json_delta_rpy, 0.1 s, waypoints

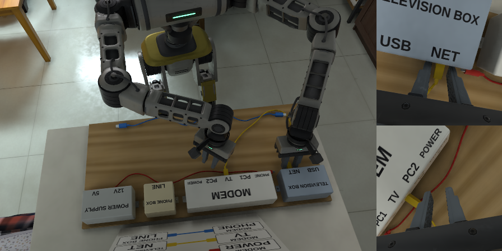R 530 -35 87, 12 -13 -98, -75 -66 0, 22. L 597 212 54, 25 -4 -97, -16 -99 0, 26. Base. Camera 862 -177 942, -48 11 -87, 26 96 -2

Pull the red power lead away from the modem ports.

{"right": {"position": {"x": -4.9, "y": -19.9, "z": -17.8}, "rotation": {"roll": 1.4, "pitch": 1.7, "yaw": -20.6}}, "left": {"position": {"x": -0.6, "y": 0.6, "z": 0.9}, "rotation": {"roll": 0.0, "pitch": 0.0, "yaw": 0.6}}, "base": {"forward": 0.3, "left": 0.1, "turn_left": 0.0}}
